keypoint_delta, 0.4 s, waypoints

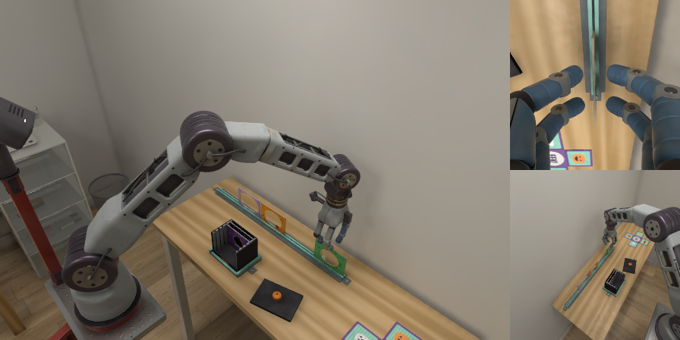R 222 825 783, -1 100 0, 72 1 70, 22, tips 18 -19 147, 18 19 146, -18 19 146, -18 -19 146. Camera 1767, 0 58 81, 100 1 0

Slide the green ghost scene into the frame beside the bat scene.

R500520498504500505495500496t500504500i500496500m500496500r500504500
